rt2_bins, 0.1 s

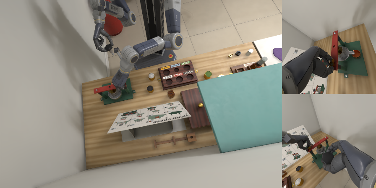R 453 -79 270, 34 62 -71, 88 -48 0, 42, tips 15 18 124, 24 74 125, 6 75 126, -10 43 56, -22 42 51. L 628 63 188, 0 1 -100, -86 52 0, 10, tips 15 -29 123, 25 -58 127, 6 -51 123, -10 -40 65, -21 -39 59. Base. Camera 866 408 999, -24 -24 -94, -33 93 -16

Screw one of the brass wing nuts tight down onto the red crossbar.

0 128 128 128 128 128 128 184 128 128 128 128 128 128 128 128 128 128 128 128 128 128 128 127 128 128 129 127 126 255 128 126 127 128 129 127 128 129 127 128 128 127 128 128 127 128 128 128
